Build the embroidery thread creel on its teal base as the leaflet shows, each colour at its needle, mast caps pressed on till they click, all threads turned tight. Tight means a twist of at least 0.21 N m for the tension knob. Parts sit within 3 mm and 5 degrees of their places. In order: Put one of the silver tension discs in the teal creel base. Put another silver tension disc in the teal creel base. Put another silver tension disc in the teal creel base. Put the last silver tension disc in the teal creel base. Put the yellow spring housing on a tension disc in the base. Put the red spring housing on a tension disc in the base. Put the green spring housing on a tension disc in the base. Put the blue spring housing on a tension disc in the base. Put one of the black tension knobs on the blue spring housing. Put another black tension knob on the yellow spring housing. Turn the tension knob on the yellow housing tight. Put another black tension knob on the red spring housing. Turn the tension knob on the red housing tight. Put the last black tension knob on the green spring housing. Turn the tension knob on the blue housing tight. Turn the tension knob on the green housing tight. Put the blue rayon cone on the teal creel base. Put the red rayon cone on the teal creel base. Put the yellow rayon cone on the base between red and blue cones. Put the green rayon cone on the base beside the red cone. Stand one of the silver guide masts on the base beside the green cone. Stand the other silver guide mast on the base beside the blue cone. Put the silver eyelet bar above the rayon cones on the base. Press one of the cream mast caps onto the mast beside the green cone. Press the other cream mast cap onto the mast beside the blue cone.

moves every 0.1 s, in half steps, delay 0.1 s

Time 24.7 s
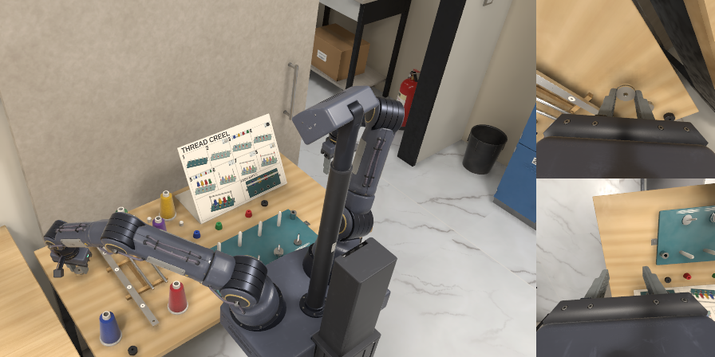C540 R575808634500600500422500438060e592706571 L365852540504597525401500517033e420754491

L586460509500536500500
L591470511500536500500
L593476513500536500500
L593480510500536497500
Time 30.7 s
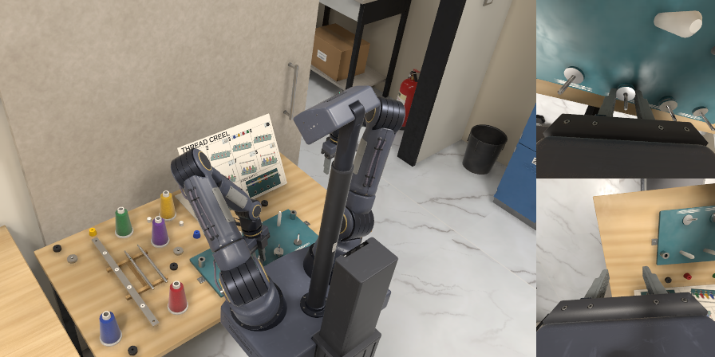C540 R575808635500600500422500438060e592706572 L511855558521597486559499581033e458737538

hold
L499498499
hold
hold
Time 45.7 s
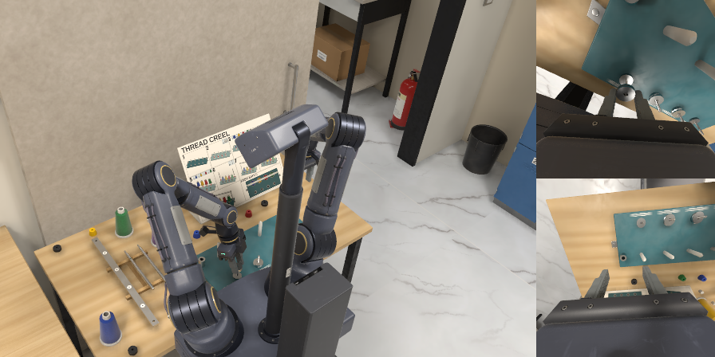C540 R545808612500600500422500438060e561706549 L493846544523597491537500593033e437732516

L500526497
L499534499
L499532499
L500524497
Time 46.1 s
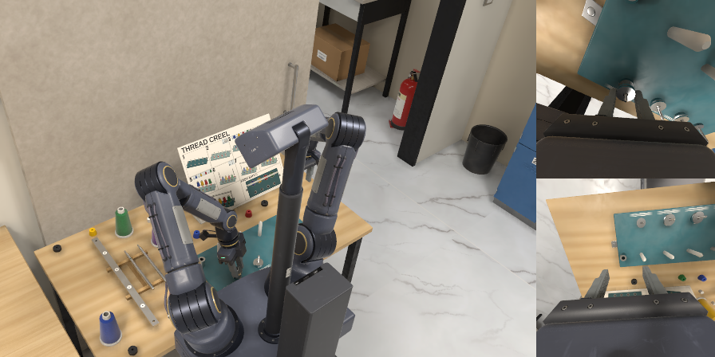C540 R544808612500600500422500438060e561706549 L493852544523597491537500593033e438735519

L499514496501500501518
hold
L499502499
hold
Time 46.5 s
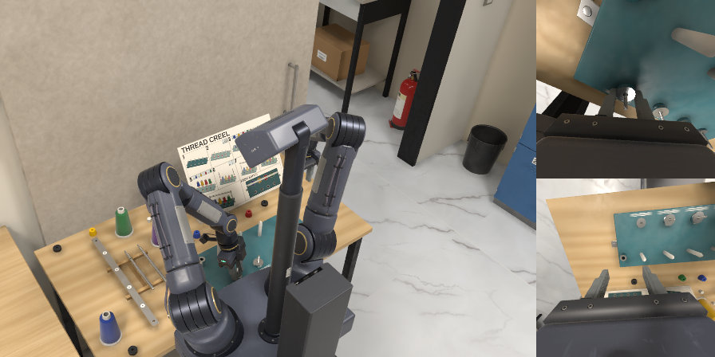C540 R544808612500600500422500438060e561706549 L493855544523597491537500593033e439737521

hold
L500498497
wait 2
R480490489501500501500 L500474497
R455482481 L497446497500498500500
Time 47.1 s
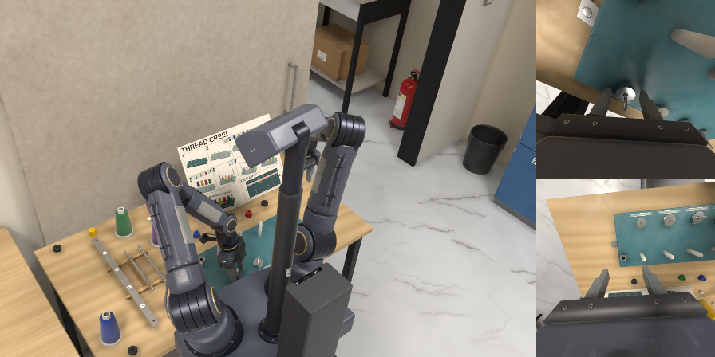C540 R544808612500600500422500438060e561706549 L493855544523597491537500593051e439737521

R429486469504500501500 L483426492501482501500
R412496464506500503500 L467422485501464504500
R402504460504500504500 L452428478501458504500
R401508461504500504500 L436438474500456506500
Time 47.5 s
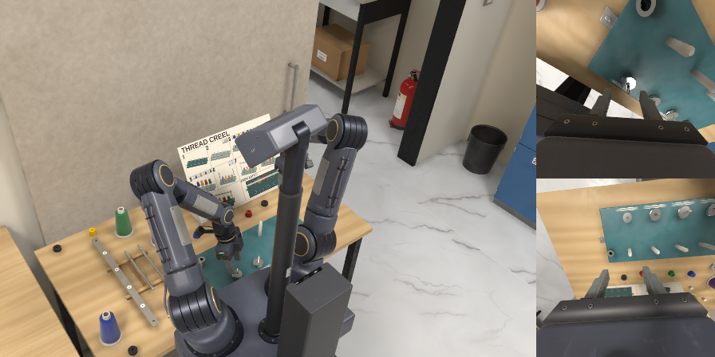C540 R531806606499600502422500438060e562705546 L490841543522597495524499597051e436726510

R401512461504500504500 L425450471500456506500
R401514461506500506500 L421458467500456506500
R401516461506500506500 L418464464497456506500
R404518461504500504500 L416468462497456506500
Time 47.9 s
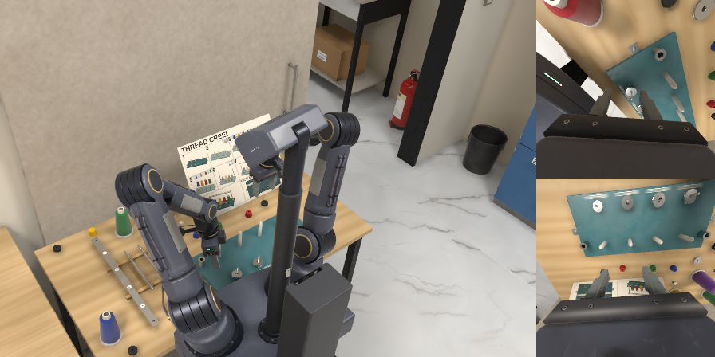C540 R509809599496600506422500438060e556705549 L474829537519598503491499600051e432715491

R405520462504500504500 L415472464497458506500
R402522462506500506500 L413474462497456506500
R405524462506500506500 L413478462497456506500
R404526461504500504500 L411480460497456506500
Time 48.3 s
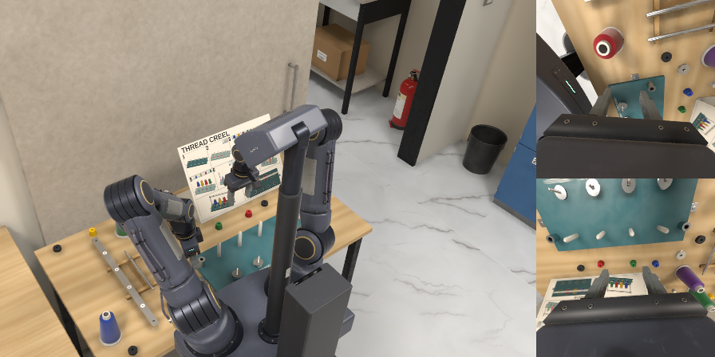C540 R485814590493599510422500438060e539707553 L453822528513599507455500589051e432709469

R405530462504500504500 L412480461497456506500
R405534462506500506500 L412482461496456507500
R406536464506500506500 L411484460494456506500
R411540465506500506500 L412484461496456504500
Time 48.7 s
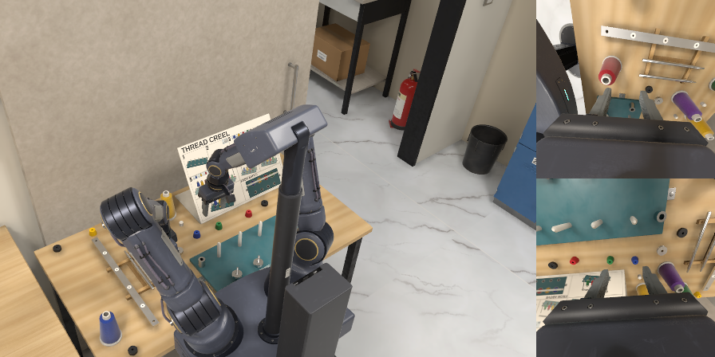C540 R467820583491599513421501438060e526709553 L437819521507599508431500573051e433707459

R413548465504500504500 L411486460496456504500
R419556468504500504500 L412488461493456504500
R431566474506498506500 L413490460493456504500
R442572479506498506500 L413492460494456503500
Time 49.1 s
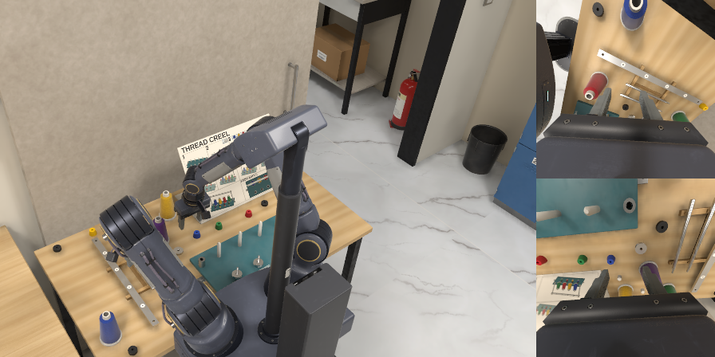C540 R448831576488598516421501438060e506716550 L417816513503600506411500547051e435707453

R463562486504500504500 L413496460494456503500
R484546493 L416502462494458503500
R496528499 L433510468494464503500
R500518500 L453514476496472501500
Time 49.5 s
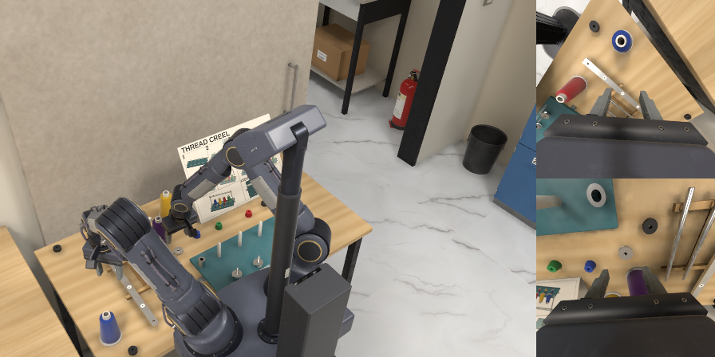C540 R439844573486597519422501438060e493725547 L398816504500600502401500516051e433707453

R503508500501500501500 L477510489
R503502500 L494502497499496501500
hold
hold
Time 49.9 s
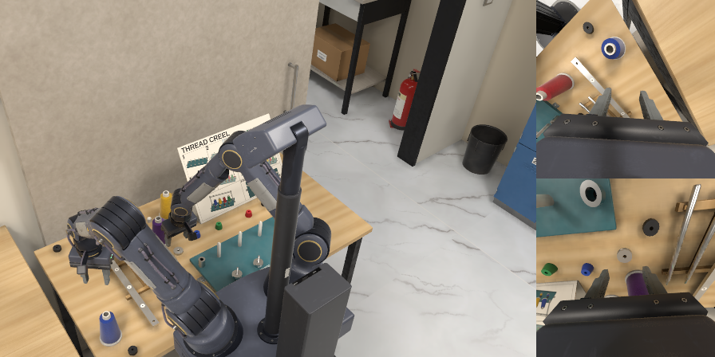C540 R439847573485597520422501438060e491726547 L392818501500600500400500503051e430709455

hold
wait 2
L504498501
R504500501 L506498503
hold
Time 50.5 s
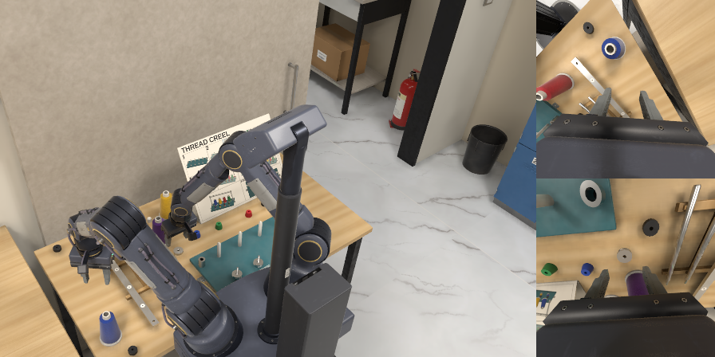C540 R439847573485597520422501438060e491726547 L392818501500600500400500503051e430709455

hold
hold
R504514499
R507532499499500501500
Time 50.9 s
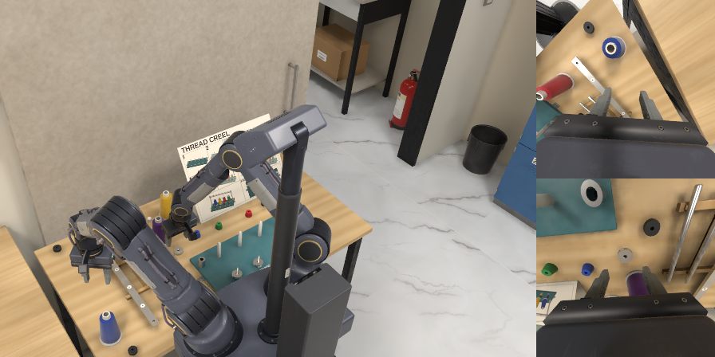C540 R439847573485597520422501438060e491726547 L392818502500600500400500504051e430709455

R507542499
R504540499
R503538500
R503532500
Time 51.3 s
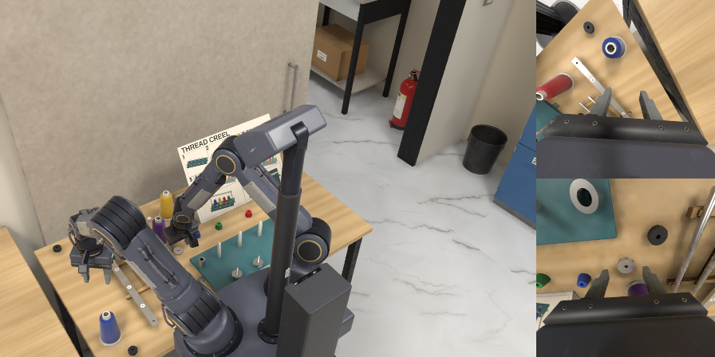C540 R439857572485597519422500438060e486732547 L392818502500600500400500503051e430709455

R503518500
hold
R503500500
hold
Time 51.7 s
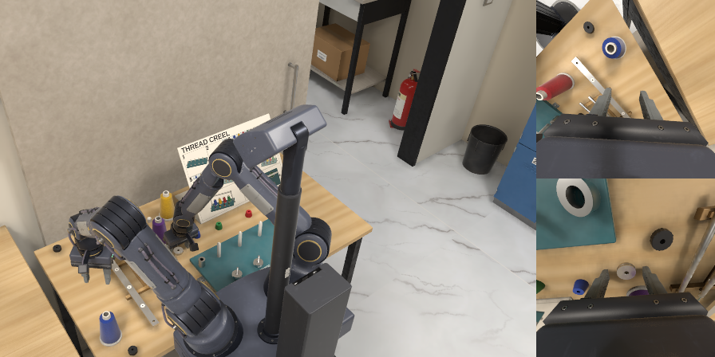C540 R439860573485597519422500438060e484734547 L392818502500600500400500503051e430709455

R503498500500500500460
R503498500500500500460
R501498499500500500460
hold
R503498500500500500463
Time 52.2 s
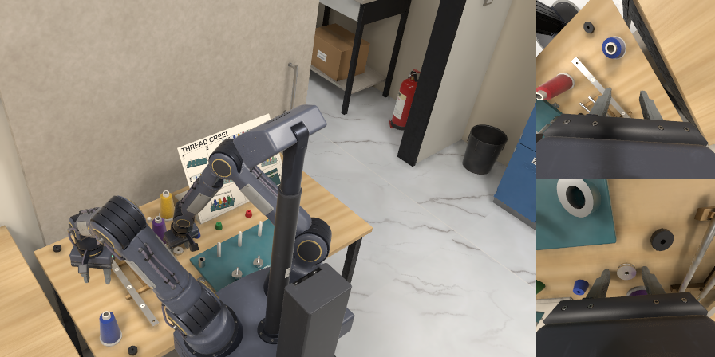C540 R439860573485597519422500438049e484734547 L392818502500600500400500503051e430709455

hold
hold
hold
R501494499
R503474500501498501500
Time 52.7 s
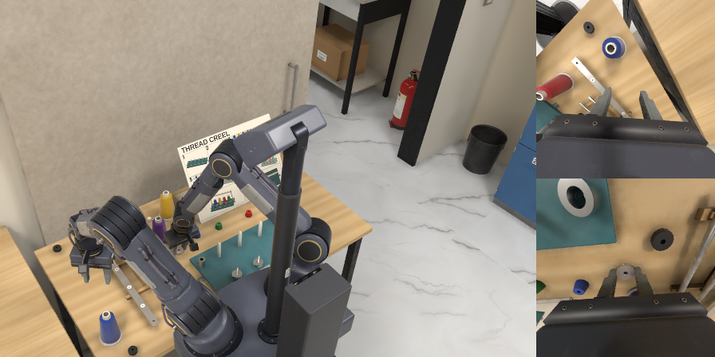C540 R440860573485597519422500438032e484734547 L392818502500600500400500503051e430709455

R507450499501494501500
R521430501500482500500 L504498499
R540422505500470500500
R559428508500464500500
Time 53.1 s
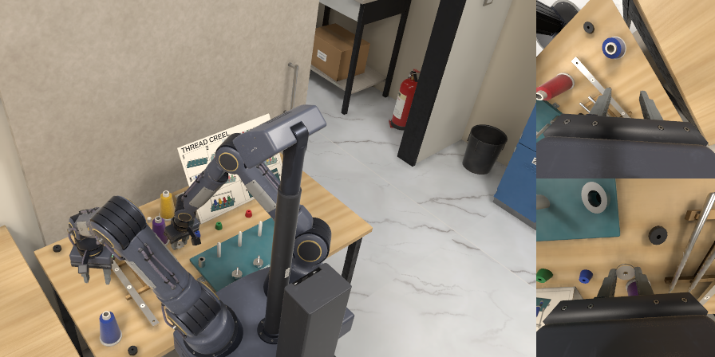C540 R441850572483597519426500433032e491727548 L392818502500600500400500504051e430709455

R575440509500462500500
R585454511499462499500
R589462512499464499500
R592468512500464500500
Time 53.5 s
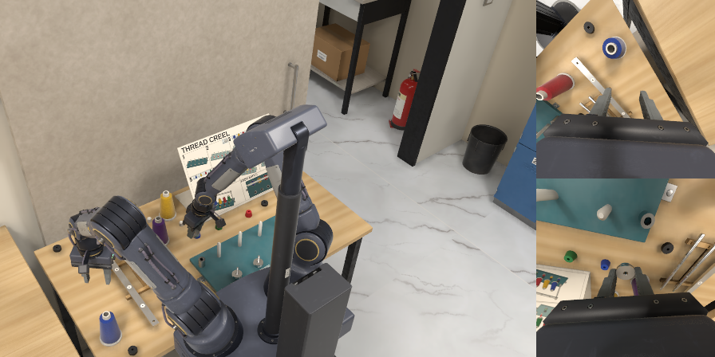C540 R456837575479597513447500415032e512716556 L392818502500600500400500503051e430709455

R595472512500464500500
R596478511500464500500
R598482512500464500500
R598484512500462500500
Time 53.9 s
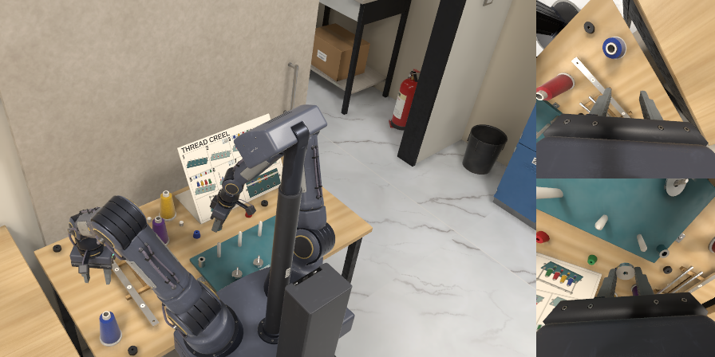C540 R476831577476597507471500404032e535712562 L392818502500600500400500503051e430709455

R598486512499462499500
R598488512499462499500
R599490513500462500500
R600494512501462499500
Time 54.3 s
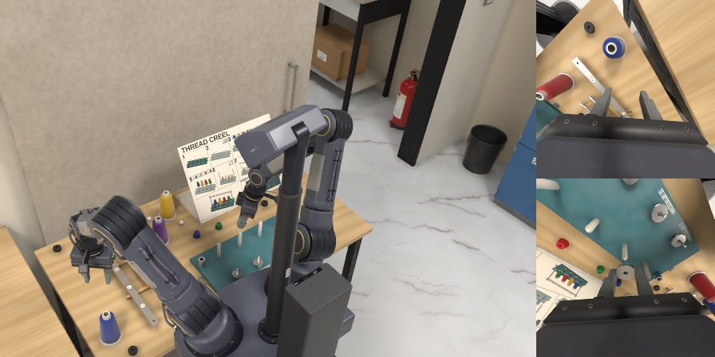C540 R496828580475597500498499400032e557711561 L392818502500600500400500503051e430709455

R599496511501464499500
R599500511500464500500
R600502512500462500500
R599508513500462500500
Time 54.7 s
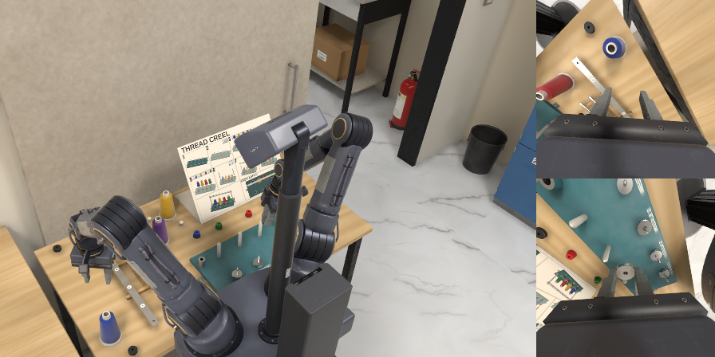C540 R517828583476597494525500403032e568710554 L392818502500600500400500503051e430709455

R598514512501462499500
R591524511501462499500
R579534508501464499500
R552536504500476500500
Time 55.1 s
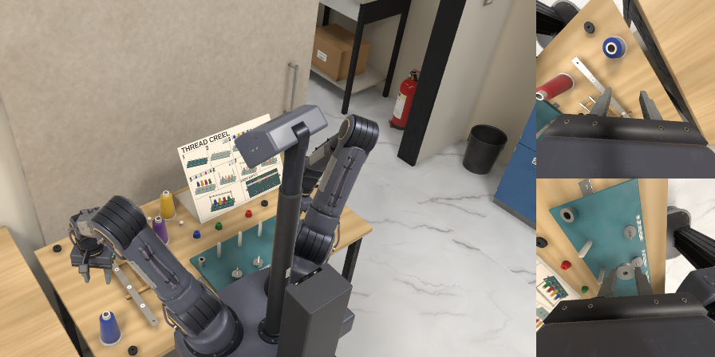C540 R538831585478597487551500414032e572710553 L392818502500600500400500503051e430709455

R527534501500486500500
R511524500501494499500
R506518500501496499500
R503512497
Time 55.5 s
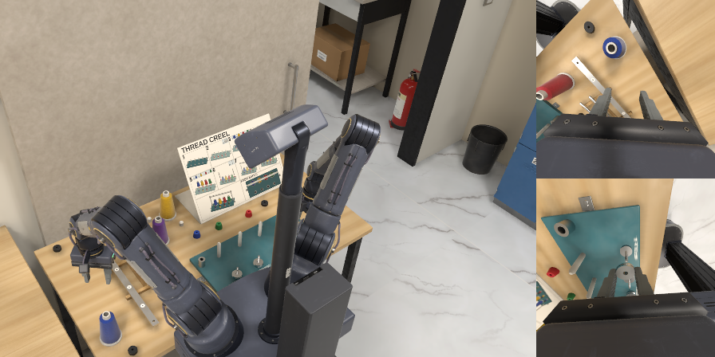C540 R545838586480597485561500421032e575714558 L392818502500600500400500503051e430709455

R501506499500498500500
R501502499
hold
hold
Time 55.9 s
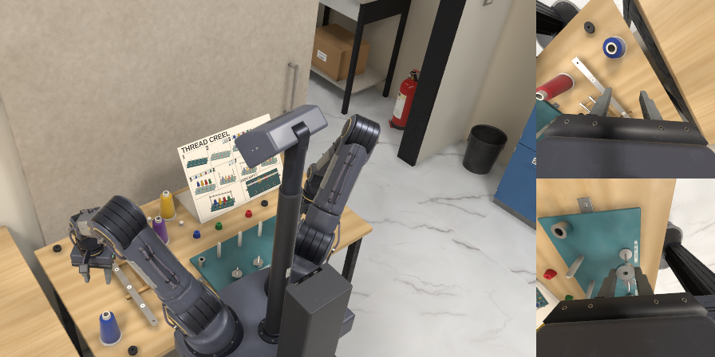C540 R545840587480597484562500422032e575716560 L392818502499600500400500503051e430709455

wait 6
R500500497
R499500496
hold
hold
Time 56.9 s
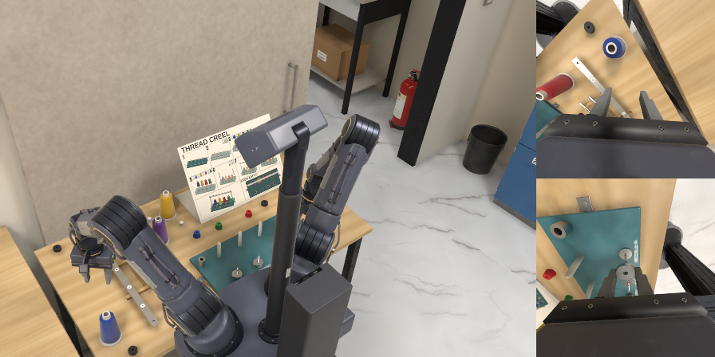C540 R545840586480597484562500422032e575716560 L392818502499600500400500503051e430709455

hold
R503510497
R501520496
R501526496501500499500
R501526499
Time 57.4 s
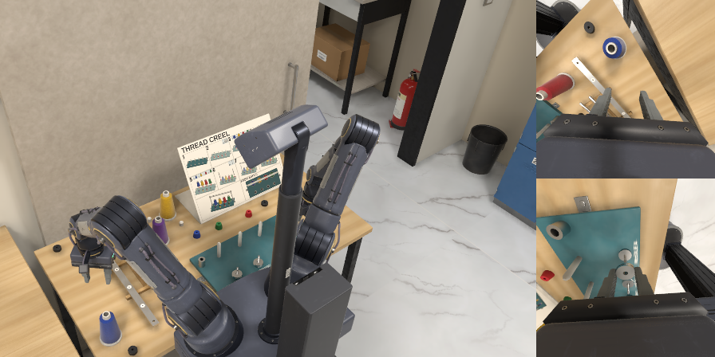C540 R545842586480597484562500422032e575717562 L392818502499600500400500503051e430709455

R501516499
hold
hold
hold
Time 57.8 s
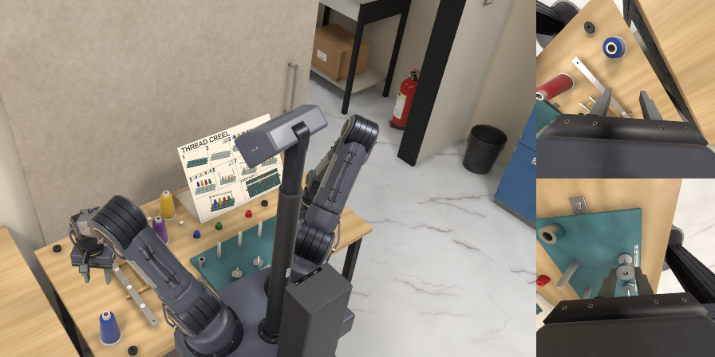C540 R545846586481597485562500422032e576719565 L392818502499600500400500503051e430709455

R501512499
R501526499
R501534499
R501534499
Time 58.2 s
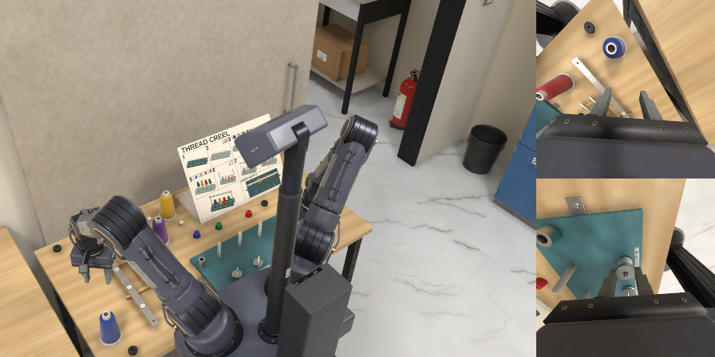C540 R545850586481597485562500422032e576721568 L392818502500600500400500503051e430709455

R501524499
R501514499500500500518
hold
R501502499
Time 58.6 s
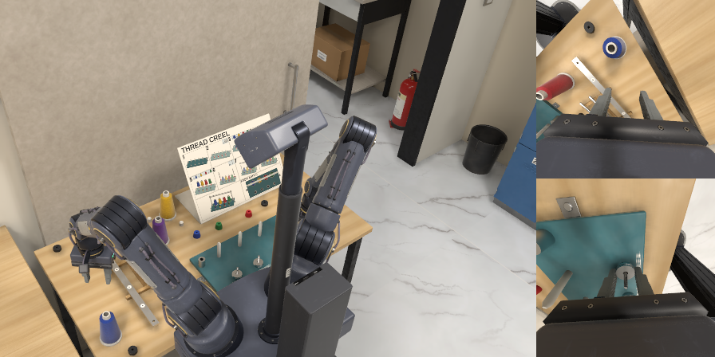C540 R545855586481597485562500422032e576725573 L392818502500600500400500503051e430709455

hold
hold
hold
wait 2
R501472499 L493488518504498499500
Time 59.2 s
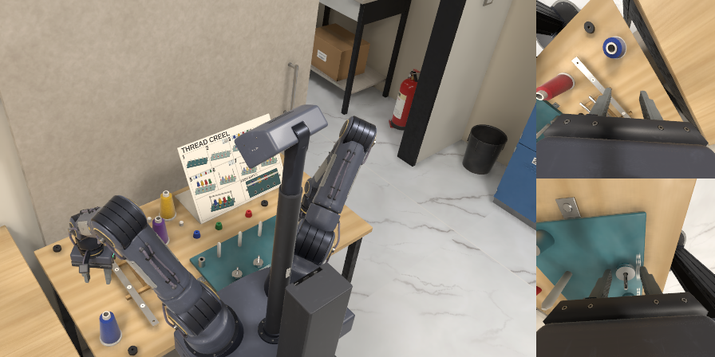C540 R545855586481597485562500422050e576725573 L392818502499600500400500503051e430709455

R500448500500502500500 L486480543508496500505
R500432503503516497500 L476484569510496501500
R499430507504528493500 L468494589511496500500
R496428516506534491500 L463504601514496500500
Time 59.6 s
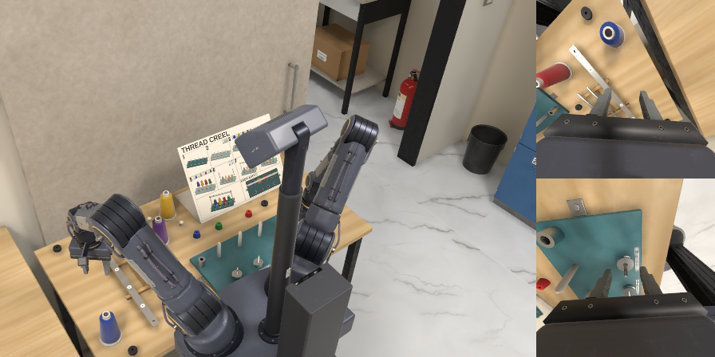C540 R546846586481597486559500419050e575719565 L389815510499600504400499501051e428710458

R493430521506536491500 L463508601514494500500
R493434530503536491500 L465510598514494500500
R490438538503536491500 L465512601516494501500
R488446547503534491500 L464516599514496503500
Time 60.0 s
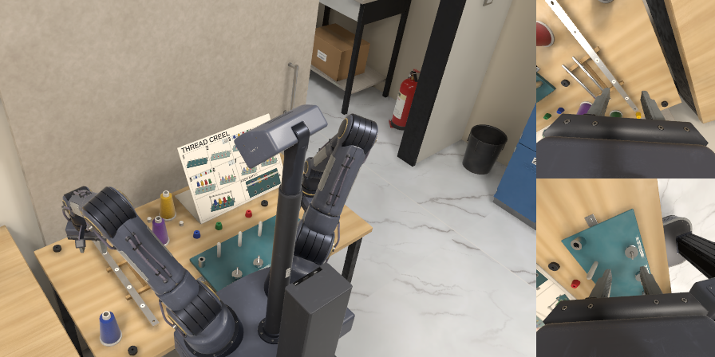C540 R544831591485599494535500406050e571710552 L381817532500599513400500497056e420716471

R486448551503534489500 L465518601514496503500
R485454555501536490500 L464522599516494501500
R483462560501536490500 L464524599516494501500
R483472562500536489500 L464528596514494503500
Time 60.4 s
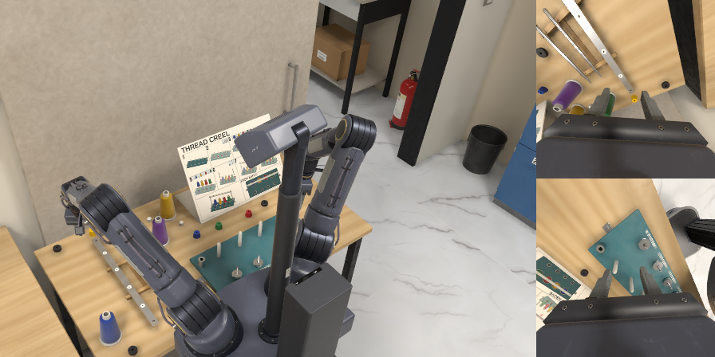C540 R541820602492600499510500401050e569708550 L374821554498597523400500494056e413726483

R482480561499534490500 L464530596514496503500
R486500548499528493500 L465538595514496503500
R490514530500522494500 L467546588514494503500
R497512511 L471556581514494503500
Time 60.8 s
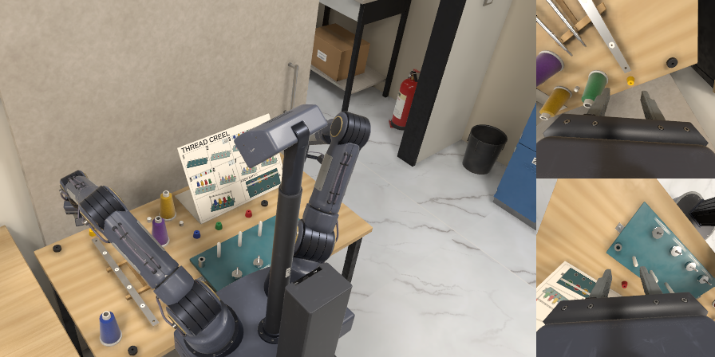C540 R537816615499600499486499401050e567711558 L366828575497595532400500490056e407740496

R499504501501504499500 L474564569514494503500
L482554541511496503500
L490540518509498503500
R503498497 L496526507
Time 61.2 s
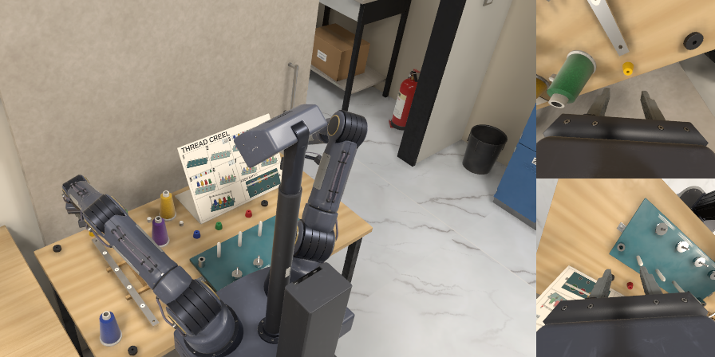C540 R537818617501600500480500402050e566713561 L361841590494591540401500486056e405756506

L499518501503498500500
L499508499503498500500
L499504499
hold
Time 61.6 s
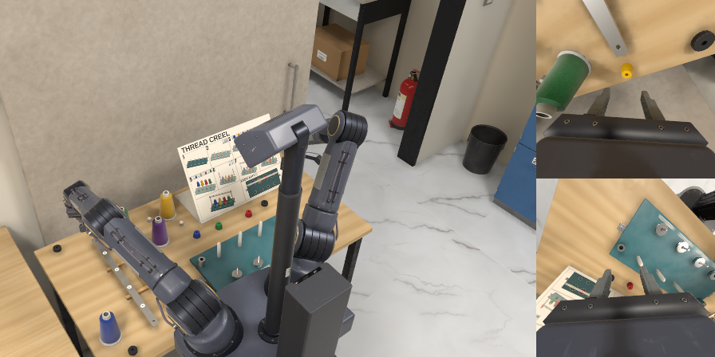C540 R537818617501600500480500402050e566713561 L360845591493590543401500485056e404759507

hold
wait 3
L500498494
hold
hold
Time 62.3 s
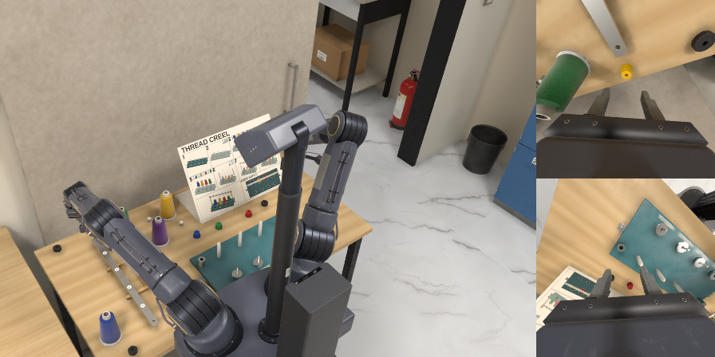C540 R537818617501600500480500402050e566713561 L360845591493590543401500485056e404759506

hold
L501516496
L501534490
L503544489
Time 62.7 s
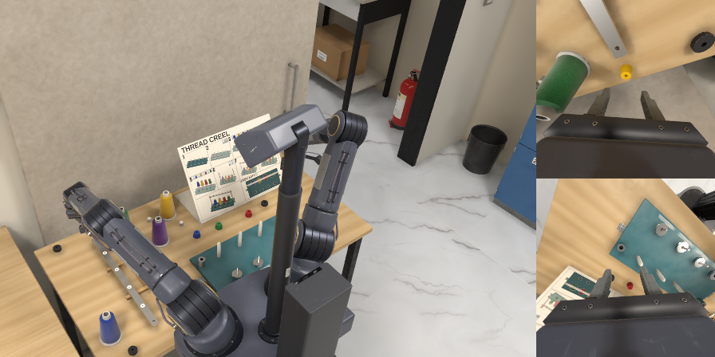C540 R537818617500600500480500402050e566713561 L360846591493590543401500485056e403760506

L501542493
L501540496
L501538496501500499500
L500520497
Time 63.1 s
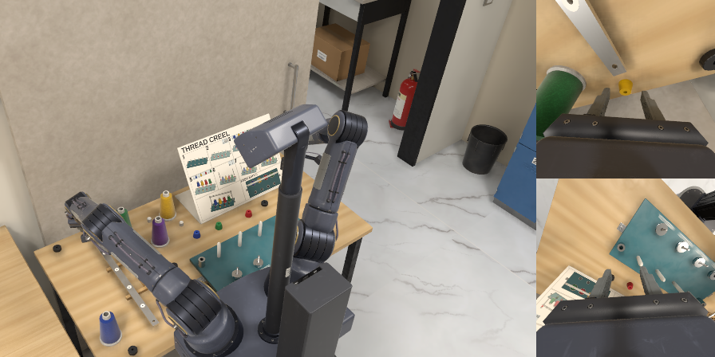C540 R537818617500600500480500402050e566713561 L360856589494590543401500485056e402765507

L501506499
hold
hold
L500498497500500500460
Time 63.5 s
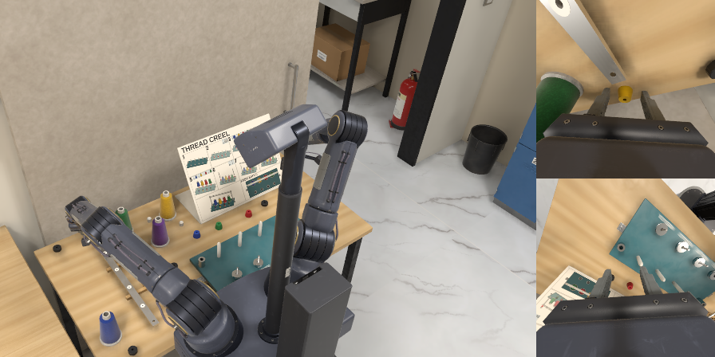C540 R537818617500600500480500402050e566713561 L360859589494590543401500485056e402767507

L500498497500500500460
L501498499500500500460
L501498499500500500460
hold
hold
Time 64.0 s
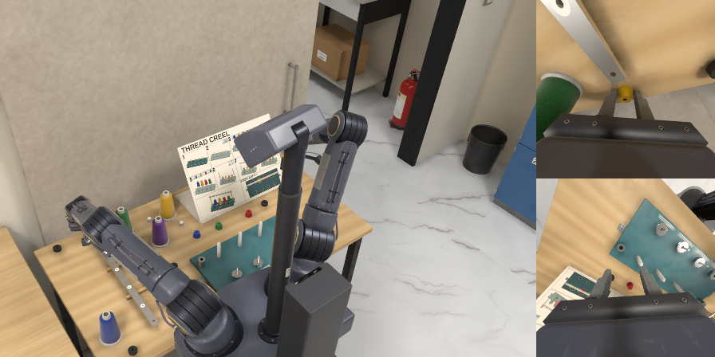C540 R537818617501600500480500402050e566713561 L360859589494590543401500485027e402767507

L501494499
L504474496500502500500
L513452490501508501500
L539442474501518501500
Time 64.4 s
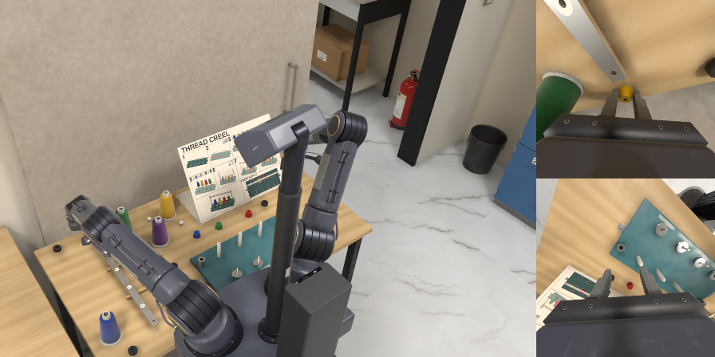C540 R537818617501600500480500402050e566713561 L360857589494590543401500486026e402765507

L569446461500530500500
L589454456499536499500
L600464455499538499500
L603474458499538499500
